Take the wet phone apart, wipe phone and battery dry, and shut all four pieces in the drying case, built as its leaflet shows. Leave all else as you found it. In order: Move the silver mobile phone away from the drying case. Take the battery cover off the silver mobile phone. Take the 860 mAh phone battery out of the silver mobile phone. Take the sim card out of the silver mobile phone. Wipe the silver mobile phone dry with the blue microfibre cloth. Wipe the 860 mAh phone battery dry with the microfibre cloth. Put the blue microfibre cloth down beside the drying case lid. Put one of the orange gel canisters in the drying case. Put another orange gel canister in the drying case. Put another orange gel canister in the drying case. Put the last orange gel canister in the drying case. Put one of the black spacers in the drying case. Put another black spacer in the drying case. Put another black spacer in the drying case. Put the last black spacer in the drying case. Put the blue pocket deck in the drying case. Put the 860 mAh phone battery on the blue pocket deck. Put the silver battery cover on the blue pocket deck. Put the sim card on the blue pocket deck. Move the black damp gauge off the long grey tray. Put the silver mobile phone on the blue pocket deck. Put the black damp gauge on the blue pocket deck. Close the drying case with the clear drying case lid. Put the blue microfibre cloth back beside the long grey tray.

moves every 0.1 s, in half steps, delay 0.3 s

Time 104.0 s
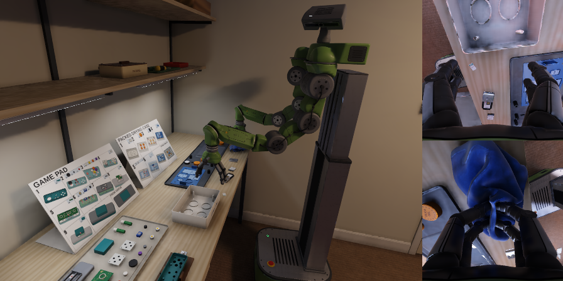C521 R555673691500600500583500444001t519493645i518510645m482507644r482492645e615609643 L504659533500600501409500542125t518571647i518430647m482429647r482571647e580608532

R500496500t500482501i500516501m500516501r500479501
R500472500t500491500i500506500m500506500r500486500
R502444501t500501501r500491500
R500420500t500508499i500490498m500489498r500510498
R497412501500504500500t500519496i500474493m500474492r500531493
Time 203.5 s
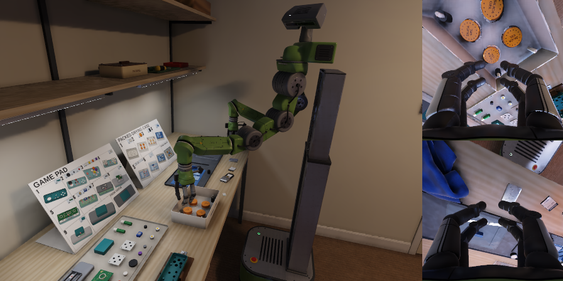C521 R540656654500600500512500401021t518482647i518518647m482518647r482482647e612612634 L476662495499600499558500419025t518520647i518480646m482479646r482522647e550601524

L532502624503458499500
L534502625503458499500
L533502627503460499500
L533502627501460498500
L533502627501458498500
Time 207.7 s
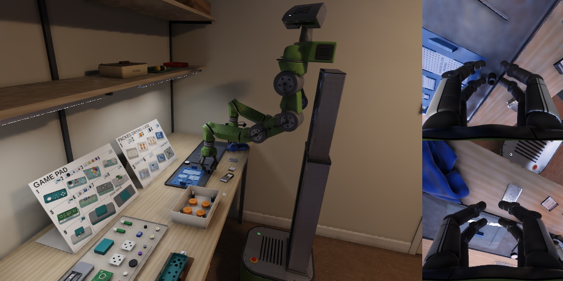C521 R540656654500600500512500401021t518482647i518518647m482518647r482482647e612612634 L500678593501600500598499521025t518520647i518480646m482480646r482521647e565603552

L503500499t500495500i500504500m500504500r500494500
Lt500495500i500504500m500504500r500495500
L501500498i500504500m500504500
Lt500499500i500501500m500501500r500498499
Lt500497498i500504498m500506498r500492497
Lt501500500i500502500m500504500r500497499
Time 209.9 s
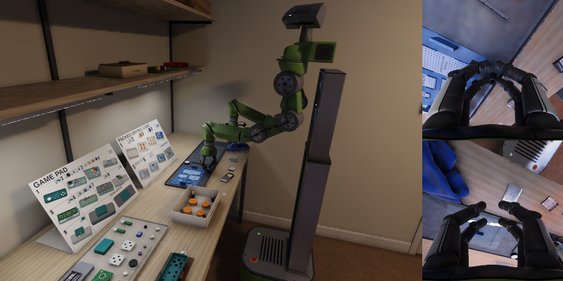C521 R539656654500600500512500401021t518482647i518518647m482518647r482482647e612612634 L500674592500600500598500520007t518511647i518488646m482486648r482514648e566602551

L475476374500488500500r500487495
L476480372498488499500m500512495
L478480371498490499500r500487495
L482480372498490499500m500513495r500486495e496502475
L491480371498490499500r500486494e496502475
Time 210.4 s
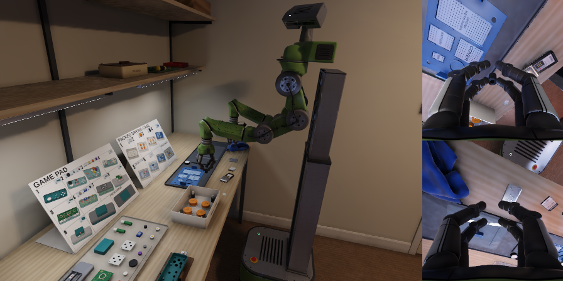C521 R540656654500600500512500401021t518482647i518518647m482518647r482482647e612612634 L495664565500600502596499529007t518511647i518488646m482486647r482514647e569600542

L498480370497490501500m500514494r500485494e498500476
L503478369497490501500e496496475
L509480369498490499500e492496474
L509478369498490499500m500515494r500484493e487494470
Re498498499 L511480370496490501500e484496469
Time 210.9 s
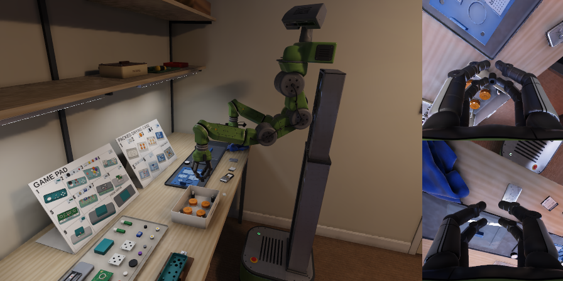C521 R540656654500600500512500401021t518482647i518518647m482518647r482482647e612613634 L492659532500600502593499537007t518511647i518488646m482486647r482514647e568600536

L510480372496490501500m500515493
L512486372498490499500m500516493r500483493
L511496381498490499500
L510518414
L507538451m500517493r500482492
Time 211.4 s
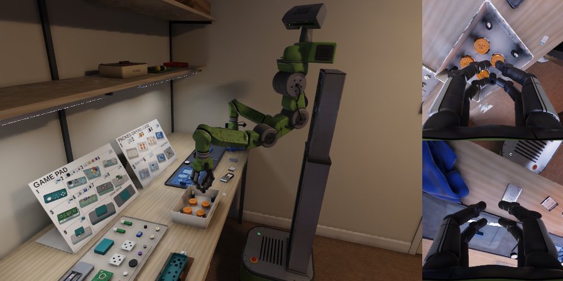C521 R540656654500600500512500401021t518482647i518518647m482518647r482482647e612612634 L494654498500600501589499546007t518511647i518488646m482486647r482514647e564598526

L506538479
L502526494r500481492
L502512501m500518492
hold
Lm500519492r500480491
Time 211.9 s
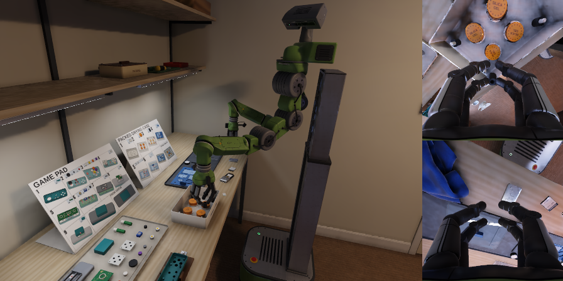C521 R539656654500600500512500401021t518482647i518518647m482518647r482482647e612612634 L495661482501600501587499549007t518511647i518488646m482486647r482514647e561600521

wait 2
Lr500479491
Lm500520491
L501498503
Lm500521491r500479490
Lr500478490
hold
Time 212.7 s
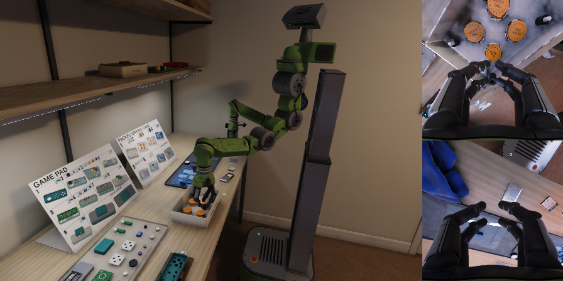C521 R540656654500600500512500401021t518482647i518518647m482518647r482482647e612612634 L495662482500600500587500549007t518511647i518488646m482486647r482513647e561600522

Lm500522490
Lr500477490
hold
Lm500523490r500477489
hold
Lr500476489
Lm500524489
hold
L498504495r500476488
L493514485m500525488r500475488
L489524477
L489528477499500502500
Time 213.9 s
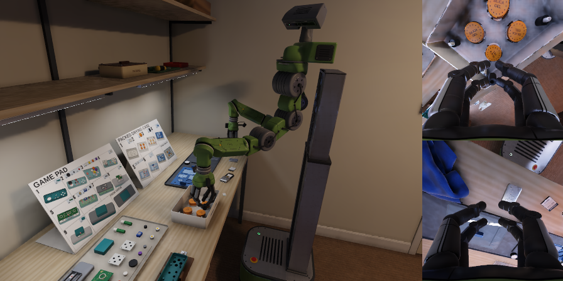C521 R540656654500600500512500401021t518482647i518518647m482518647r482482647e612612634 L495662482500600500587500549007t518511647i518488646m482486647r482513647e561600521

L491524484m500526488
L498516493r500474487
L502508501
L503504503m500526487
Lm500527487
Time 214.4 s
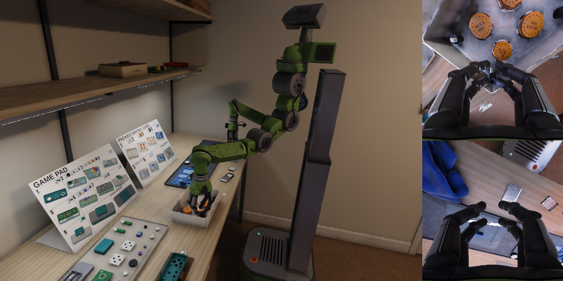C521 R539656654500600500512500401021t518482647i518518647m482518647r482482647e612612634 L492669477500600500587500549007t518511647i518488646m482487647r482513647e557601518

hold
Lr500473486
Lm500528486
hold
Lt500506500i500495500m500522487r500478487
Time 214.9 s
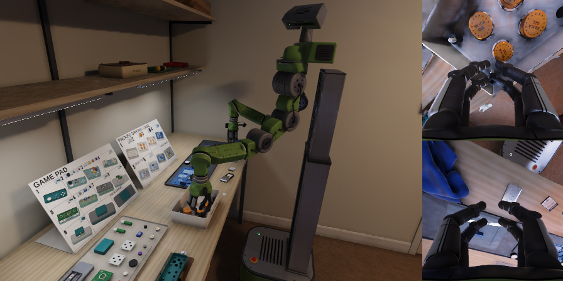C521 R540656654500600500512500401021t518482647i518518647m482518647r482482647e612612634 L492670478500600500587500549007t518511647i518488646m482487647r482513647e558601518

Lt500508500i500493500m500520488r500481488
Lm500518488r500482488
Lt500503500m500517490r500483490
Lm500516491r500484491
Lm500516492
Lm500515493r500485493
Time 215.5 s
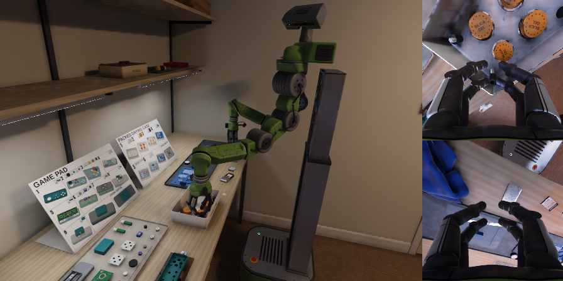C521 R540656654500600500512500401021t518482647i518518647m482518647r482482647e612612634 L492670478500600500587500549021t518519647i518482646m482487645r482514645e558601518

Lm500514494r500486494
Lm500513495r500487495
Lm500512495r500488495
Lm500511496r500488496
Lt500502500i500498500m500508497r500492497
Lm500506497r500493497
Lm500505498r500494498
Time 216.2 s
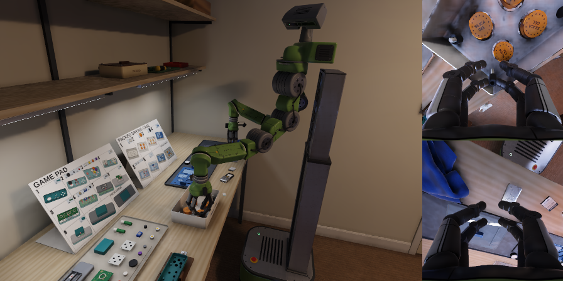C521 R540656654500600500512500401021t518482647i518518647m482518647r482482647e612612634 L492670478500600500587500549022t518519647i518481646m482486644r482514644e558601518

Lm500504498r500495498
Lm500503499r500496499
Lm500502500r500497500
Lm500501500r500499500
Lm500501500r500499500
Lm500500501r500501500
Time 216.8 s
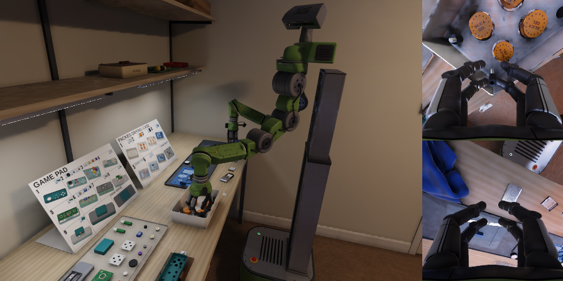C521 R540656654500600500512500401021t518482647i518518647m482518647r482482647e612612634 L492670478500600500587500549025t518521647i518479646m482485644r482514644e558601518

Lm500499501r500502501
Lm500498501r500503501
Lm500497500r500504501
Lm500496501r500504501
hold
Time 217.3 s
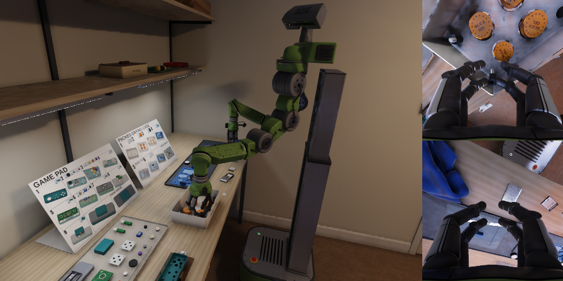C521 R540656654500600500512500401021t518482647i518518647m482518647r482482647e612612634 L492670478500600500587500549026t518521647i518479646m482484646r482516646e558601518

hold
L502482501m500499500
L502466501
L502466501
L504476501
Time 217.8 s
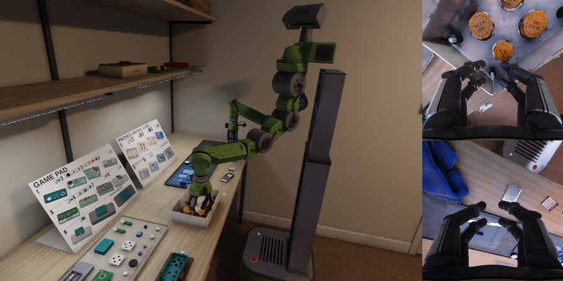C521 R540656654500600500512500401021t518482647i518518647m482518647r482482647e612612634 L492669478500600500587500549026t518521647i518479646m482480647r482520647e558601518

L504488501
hold
hold
Lr500501500
Lt500508502i500492502m500492502r500508502
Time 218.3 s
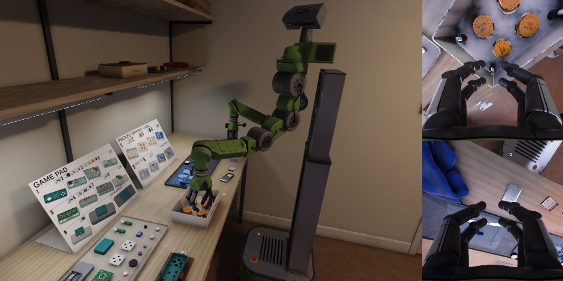C521 R540656654500600500512500401021t518482647i518518647m482518647r482482647e612612634 L492663477500600500587500549026t518521647i518479646m482479647r482520647e558600519

Lt500525505i500475505m500475505r500525505
Lt500542503i500458503m500458503r500542503
Lt500541498i500456498m500456498r500545498
Lt500527496i500469495m500469495
Lt500516496
Lr500506498
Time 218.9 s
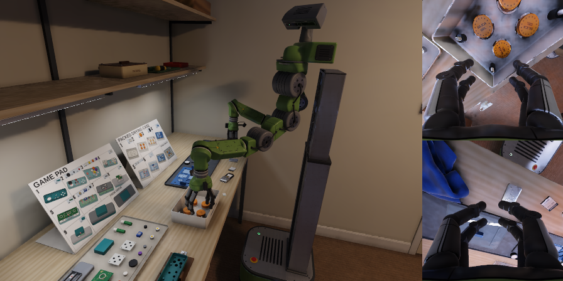C521 R540656654500600500512500401021t518482647i518518647m482518647r482482647e612612634 L492663477500600500587500549102t518560651i518442651m482442651r482558651e558600518

hold
L501496504t500496500i500502500m500502500r500498500
L496484524500496500500t500489500i500508500m500508500r500492500
L489474547500488500500t500487500i500512500m500511500r500489500
L479482582500480500500t500490499i500511499m500510499r500490499
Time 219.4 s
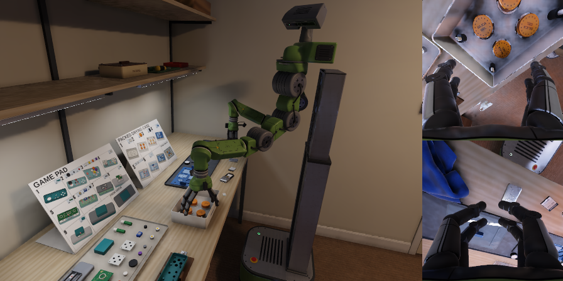C521 R540656654500600500512500401021t518482647i518518647m482518647r482482647e612612634 L492663478500600500587500549126t518575647i518427647m482427647r482573647e558600519

L471500611500474500500t500492499i500511499m500510499r500491499
Re500498500 L467510622500472500500t500494500i500511500m500511500r500490500e497506539
L467510622500472500500t500495500i500513500m500512500r500489500
L465510621502472501500t500494500i500513498m500512500r500489500
L466510624502472501500t500493500i500512494m500512496r500489499
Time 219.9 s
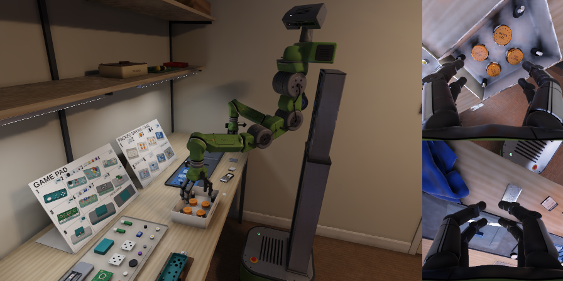C521 R540656654500600500512500401021t518482647i518518647m482518647r482482647e612612634 L486661500500600499577500564097t518558647i518445646m482444647r482557647e558599527

L466510624502472501500t500492500i500513488m500512491r500489494
L466510624502472501500t500492500i500513486m500513485r500488488
L465510621502472501500t500491496i500510490m500511487r500488485
L465510621502470501500t500491492i500503495m500503493r500490489
L464510623501470503500t500491489i500502498m500503497r500497494
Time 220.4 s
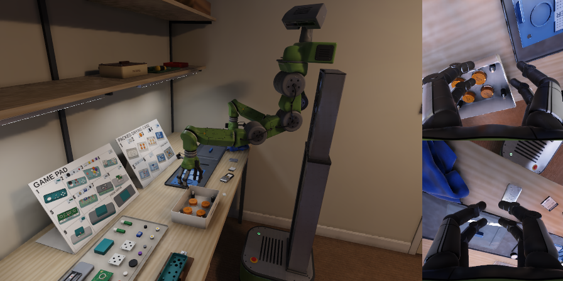C521 R540656654500600500512500401021t518482647i518518647m482518647r482482647e612612633 L476665532501600499558500581065t518547647i518466636m482464638r482539642e553597536

L466510624501472503500t500488488i500501500r500497499
L467510622501470503500t500491495i500504499m500504499r500499499
L468512614504468501500t500499503i500507498m500508498r500495498
L476526585504478501500t500504502i500500501m500501500r500499500
L485540552t500499496i500498501
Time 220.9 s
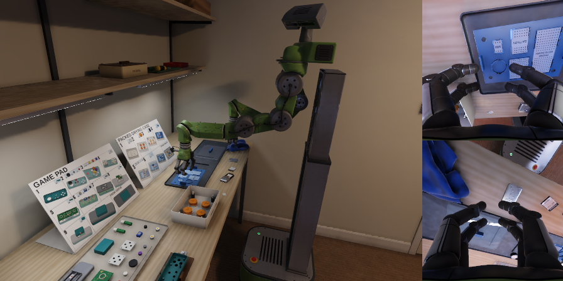C521 R540656654500600500512500401021t518482647i518518647m482518647r482482647e612612633 L467668564501600499534501594043t518531633i518472630m482471630r482529631e541592548

L494538523501498503500t500496494
L498524506t500499498i500500499m500500501r500499500
L501512496t500499500i500505498m500505499r500494498
Lt500498499i500499500m500499500r500501500
Lt500496497i500501499m500501499r500499499
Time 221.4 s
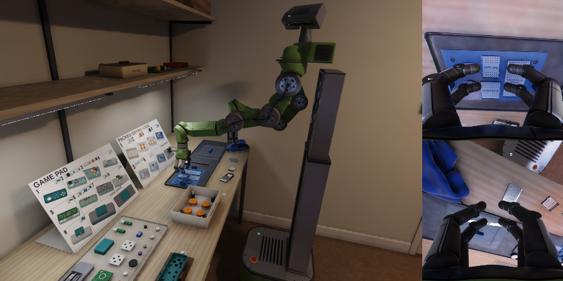C521 R539656654500600500512500401021t518482647i518518647m482518647r482482647e612612633 L463676578500600500524500597042t518530632i518472631m482472630r482528631e533590555

Lt500499499i500497501m500497501r500503501
Lr500502501
hold
hold
Lm500499500
hold
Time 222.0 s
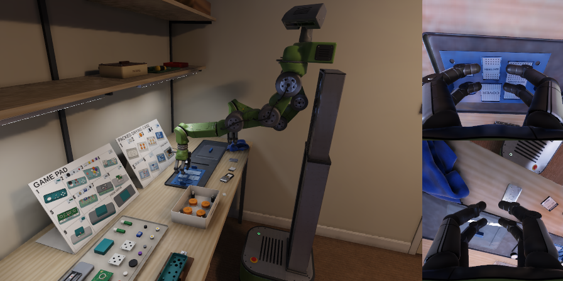C521 R540656654500600500512500401021t518482647i518518647m482518647r482482647e612612633 L463677577500600500524500597041t518529631i518472630m482472631r482528631e533590555

L503498499
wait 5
L501514496
L502530494
L504532495
L503524497500500500500
L503516499
L503508499
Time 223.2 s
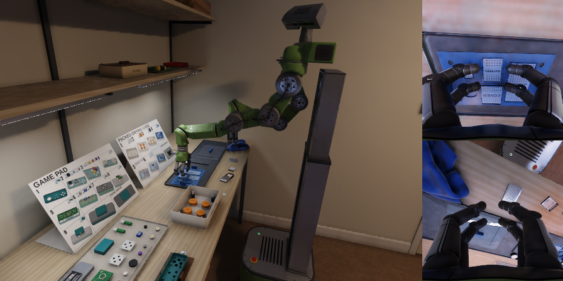C521 R540656654500600500512500401021t518482647i518518647m482518647r482482647e612612633 L463681577500600500525500597041t518529631i518472630m482471631r482528631e532591555

hold
L504504499
hold
hold
Lt500495501i500505500m500505500r500495500
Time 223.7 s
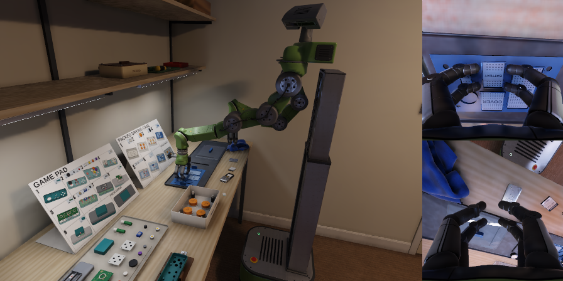C521 R540656654500600500512500401021t518482647i518518647m482518647r482482647e612612633 L463684577500600500525500597040t518528630i518472630m482471631r482528631e531591555

hold
Lm500505500r500495500
Lt500502500i500501500m500501500r500499500
L503504497t500498499i500506498m500506498r500495498
hold
Lt500498499r500494498
hold
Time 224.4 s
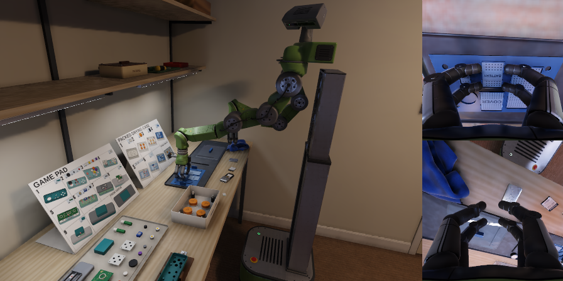C521 R540656654500600500512500401021t518482647i518518647m482518647r482482647e612612634 L463684577500600500525500597035t518525631i518475631m482475631r482525631e531591555

hold
L504500499
L505492498
L504468495
L504440489t500497499m500505498e520498490
L511426474500504500500i500506497m500506497r500493497e530504481
Re498498499 L519430458500512500500t500496498i500507497m500506497r500492497e532502475
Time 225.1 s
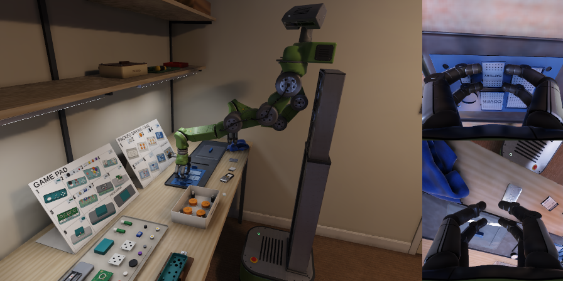C521 R539656654500600500512500401021t518482647i518518647m482518647r482482647e612612633 L463681576500600500525500597034t518526630i518476630m482476631r482525631e532591555

L517452457498534499500t500493497i500510496m500506498r500493498e525504477
L514474462498558499500t500492497i500511496m500506498e516508485
L512488466499570497500t500493498i500510497m500506499r500494499
L514490462501570498500t500495500i500507499m500506499r500494499
L515494465501556498500t500501503i500495504m500495504r500505504
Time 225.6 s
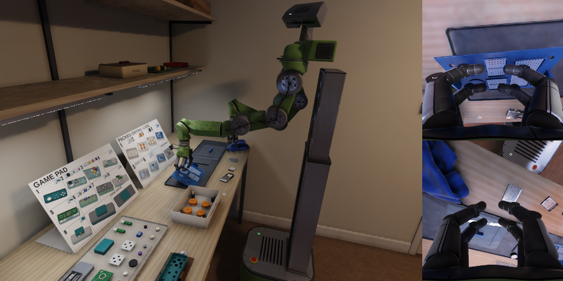C521 R540656654500600500512500401021t518482647i518518647m482518647r482482647e612612633 L466667568499600500547501588021t518520628i518483627m482484627r482515627e541593549

L510494478500530500500r500507504
hold
hold
hold
L495508513500480500500t500502500i500497500m500497500r500503500
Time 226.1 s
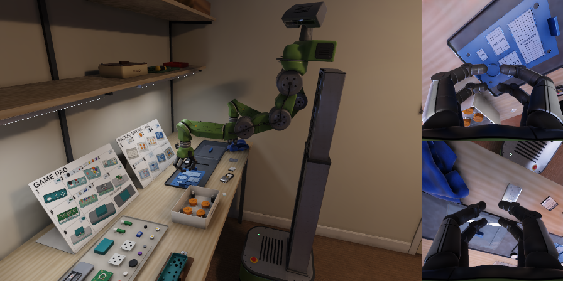C521 R540656654500600500512500401021t518482647i518518647m482518647r482482647e612612633 L468666561500600500577500564021t518519631i518482630m482482630r482518630e544595546

L489516526500458500500t500508501i500492500m500492500r500508500
L485522537500442500500t500509501i500491500m500491500r500509500
L483524541499436502500t500506500
L485528537499442502500
L488526528501454503500
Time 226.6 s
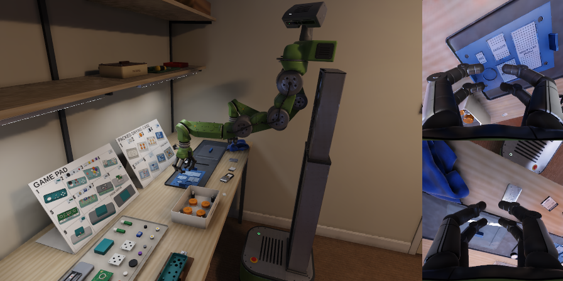C521 R540656654500600500512500401021t518482647i518518647m482518647r482482647e612612633 L466669566500600500558500581035t518526632i518475630m482475631r482525631e540593549

L495524515501474503500
L500520506
L502512501
hold
hold
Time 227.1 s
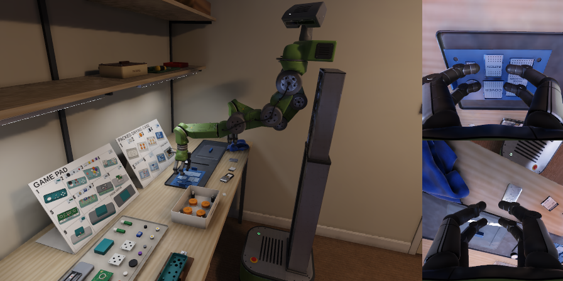C521 R540656654500600500512500401021t518482647i518518647m482518647r482482647e612612633 L463676572500600500528500596040t518528631i518472631m482472631r482528631e535591552

hold
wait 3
L502516501500498500500
L500532500
L500534500501498498500
L500524500
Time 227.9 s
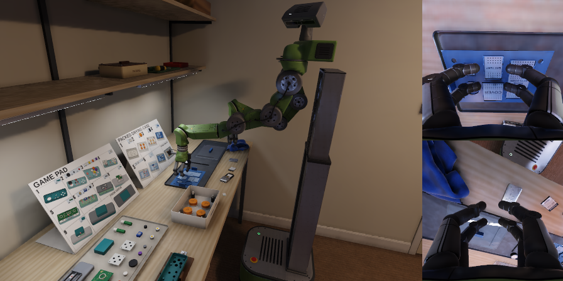C521 R540656654500600500512500401021t518482647i518518647m482518647r482482647e612612633 L463677572499600500528500596040t518528631i518472631m482472631r482528631e535592552

L502514501
L503508499
hold
hold
L504504499t500501500
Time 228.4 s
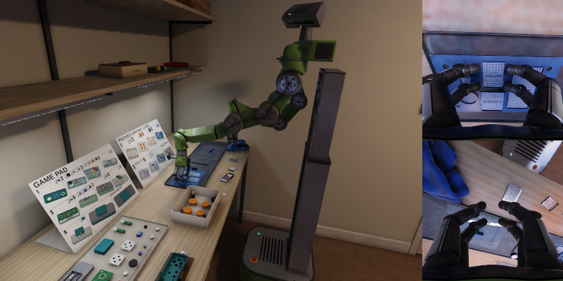C521 R540656654500600500512500401021t518482647i518518647m482518647r482482647e612612633 L462684572500600500527500596039t518527630i518472631m482472631r482528630e531591553

hold
Lt500496500i500503500m500503500r500498500
Lt500495501i500505500m500505500r500495500
hold
Lt500502500i500501500m500501500r500495500
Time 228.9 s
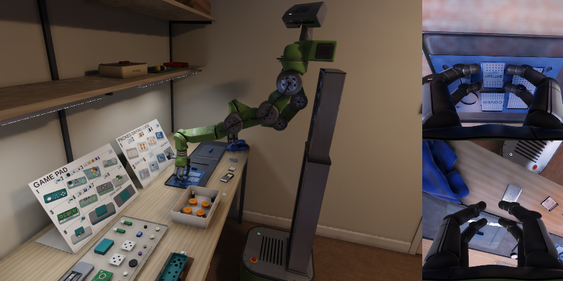C521 R540656654500600500512500401021t518482647i518518647m482518647r482482647e612612633 L462684572500600501526499596040t518527630i518472630m482472630r482528630e531592553

Lt500500499i500504499m500504499r500497499
Lt500498499i500506498m500506498r500495498
hold
hold
hold
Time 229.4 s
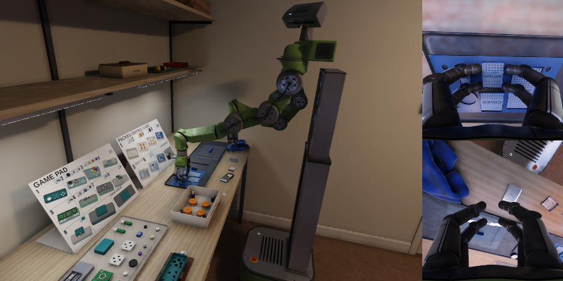C521 R540656654500600500512500401021t518482647i518518647m482518647r482482647e612612633 L462684572500600500526500596034t518526630i518475630m482475630r482525630e531591553

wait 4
L504506499t500499499i500502499m500502499r500497499
L504508499t500499500i500501500m500501500r500499500
Lt500501500i500499500m500499500r500501500
Lt500502500i500498500m500498500r500502500
hold
Lt500502501
Li500499501m500499501r500501501
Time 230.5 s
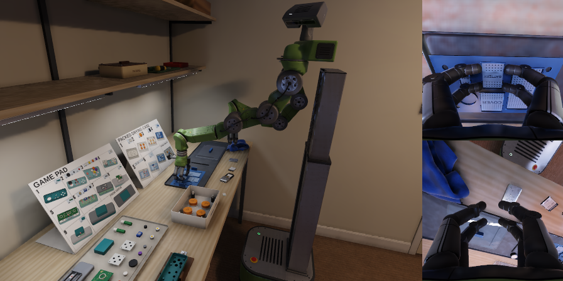C521 R540656654500600500512500401021t518482647i518518647m482518647r482482647e612612633 L462684572500600500526500596035t518526629i518474630m482474630r482526630e531591553

Lt500502502
hold
Lt500503502r500502501
Lt500498502i500502501m500501501
Lt500492502i500507501m500507501r500501501
Lt500499501i500511501m500511501
Li500503499m500502499r500498500
Lt500497498i500505497m500504497r500494499
Li500502497r500495498
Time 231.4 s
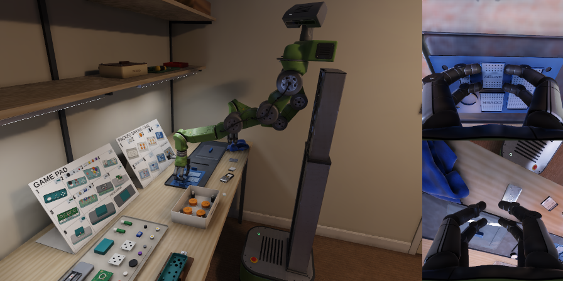C521 R540656654500600500512500401021t518482647i518518647m482518647r482482647e612612633 L462684572500600501527499596034t518525631i518475631m482475631r482527630e531591553

Lr500496499
Li500504499m500503499
hold
Lt500497499i500503499m500503499r500498500
L504502499t500499500i500501500m500501500r500499500
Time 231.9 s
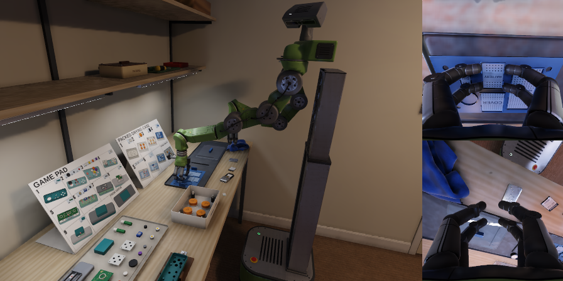C521 R540656654500600500512500401021t518482647i518518647m482518647r482482647e612612633 L462684573500600501527499596034t518526630i518475630m482476630r482526629e531591553

L503496499t500501500i500499500m500499500r500501500
L502494501t500502500i500498500
L504492499500498500500m500498500r500502500
L511492500t500502500i500497500m500497500
L516494497m500497501r500501501
L511498498r500501501
L504504499i500499501
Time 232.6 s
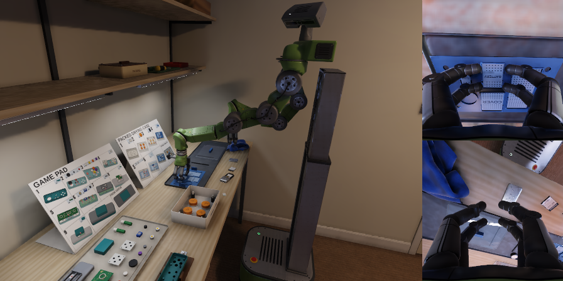C521 R539656654500600500512500401021t518482647i518518647m482518647r482482647e612612633 L462683573500600500526499597038t518528630i518474630m482474630r482527630e532592553

L502508501
L502508501
L503504499t500500501
hold
hold
